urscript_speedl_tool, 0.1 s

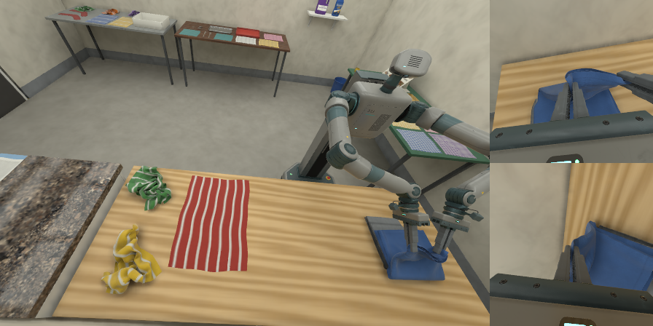R 833 781 210, 12 60 -79, 4 79 61, 6. L 958 781 202, -21 68 -70, -98 -12 18, 7. Base. Camera 1752, 8 77 63, 99 -11 0

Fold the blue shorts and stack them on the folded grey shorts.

speedl(in_tool([-0.003, 0.092, -0.047, 0.03, -0.01, -0.01]), a=5) # right
rq_move(245) # right
speedl(in_tool([-0.098, 0.008, -0.035, -0.01, 0.07, -0.01]), a=5) # left
rq_move(239) # left
set_base([0.000, 0.000, 0.00])
